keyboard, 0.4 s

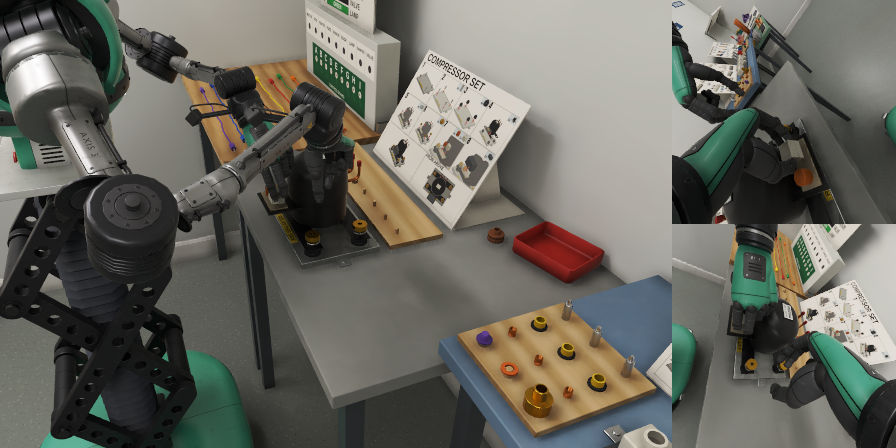R -29 498 882, 0 100 0, 14 0 99, 34, tips 15 22 124, 24 71 125, 6 71 125, -10 40 66, -21 39 59. L -125 561 988, 22 97 8, -42 2 91, 25, tips 15 -25 124, 24 -64 126, 6 -66 125, -10 -42 56, -22 -42 51. Base. Camera 1485, 0 55 84, 100 1 0

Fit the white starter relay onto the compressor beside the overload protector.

R> x1 L> f7 x15
